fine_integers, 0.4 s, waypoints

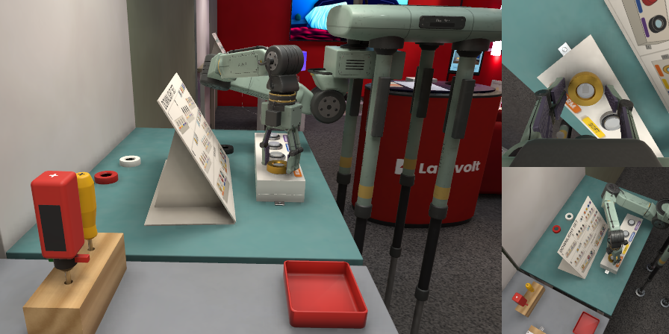R 397 351 81, 0 0 -100, 81 -58 0, 67. Base. Camera 479 1314 413, -1 -94 -34, -100 0 3
39699,35088,8092,-27929,-14347,37,6717,0,0,0

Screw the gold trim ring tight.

39713,35068,8095,-19441,-24669,38,6721,3,-5,-2
